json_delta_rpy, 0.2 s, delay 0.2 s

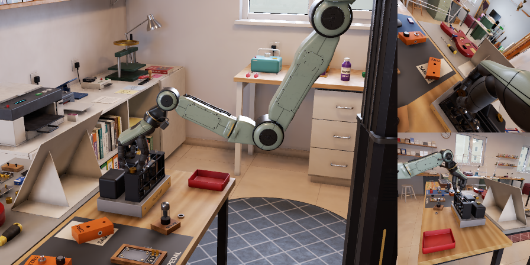R 692 2 173, 0 0 -100, 100 10 0, 9, tips 19 36 148, 23 75 150, 8 55 76, -14 52 68. Base. Camera 382 1571 839, 5 -94 -32, -100 -6 0

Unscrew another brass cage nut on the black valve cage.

{"arm": {"position": {"x": 0.4, "y": 0.3, "z": 0.2}, "rotation": {"roll": 0.1, "pitch": -0.1, "yaw": 1.6}, "grip": 0.00}}
